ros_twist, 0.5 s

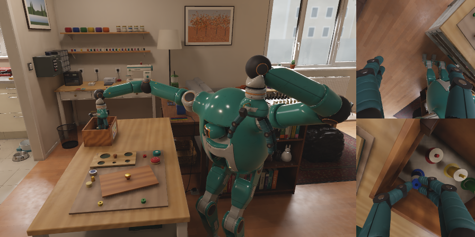R 429 -668 80, 6 11 -99, -5 -99 -11, 10, tips 0 -15 145, 12 13 147, -12 12 146. L 425 325 335, 0 0 -100, 0 -100 0, 126, tips 0 75 145, 12 -74 147, -12 -74 147. Base. Camera 1071 637 662, -67 -66 -34, -70 71 -1

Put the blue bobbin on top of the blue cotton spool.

right_twist: {linear: {x: 0.000, y: 0.001, z: -0.018}, angular: {x: 0.00, y: 0.00, z: 0.00}}
right_gripper: {position: 0.000}
right_thumb: {thumb_x: 0.000, thumb_y: 0.000, thumb_z: 0.000}
right_index: {index_x: 0.000, index_y: 0.000, index_z: 0.000}
right_middle: {middle_x: 0.000, middle_y: 0.000, middle_z: 0.000}
left_twist: {linear: {x: 0.000, y: 0.000, z: 0.000}, angular: {x: 0.00, y: 0.00, z: 0.00}}
left_gripper: {position: 0.126}
left_thumb: {thumb_x: 0.000, thumb_y: 0.000, thumb_z: 0.000}
left_index: {index_x: 0.000, index_y: 0.000, index_z: 0.000}
left_middle: {middle_x: 0.000, middle_y: 0.000, middle_z: 0.000}
cmd_vel: {linear: {x: 0.000, y: 0.000}, angular: {z: 0.000}}
